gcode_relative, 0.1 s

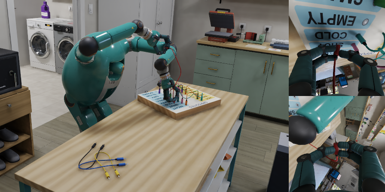R 513 -24 377, 49 69 -53, 9 57 82, 4, tips 0 -12 129, 12 9 130, -12 9 130. L 585 -19 72, 43 10 -90, 25 94 22, 3, tips 0 13 129, 12 -10 131, -12 -5 129. Base. Camera 1202 -1532 705, -45 82 -35, 87 50 6

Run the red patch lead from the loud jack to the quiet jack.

T1 G91 G1 X1.0 Y-5.6 Z0.4 A0.0 B0.0 C0.0 S0.0
T2 G91 G1 X-10.9 Y-0.7 Z5.1 A-1.5 B0.9 C-0.5 S0.0
